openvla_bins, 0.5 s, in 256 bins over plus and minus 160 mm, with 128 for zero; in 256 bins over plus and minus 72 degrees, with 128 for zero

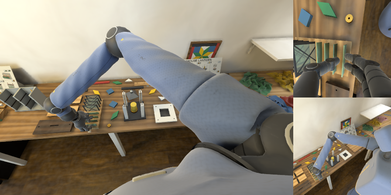R -429 191 902, -2 38 92, 9 92 -38, 13, tips 0 -19 177, 15 16 178, -15 17 178. Base. Camera 892, 0 -64 -77

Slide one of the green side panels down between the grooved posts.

127 136 138 128 128 128 22 128 128 128 128 128 128 128 128 128 128 128 128
